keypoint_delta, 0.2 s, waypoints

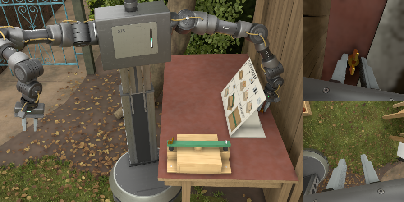R -569 835 975, -26 96 -5, -95 -27 -19, 31. L 606 1151 1430, -18 98 1, -98 -18 4, 24. Base. Camera 1968, -3 59 80, 100 5 0

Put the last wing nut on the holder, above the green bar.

R500501501499500500499500499 L500500500523504499476495501 B500500500
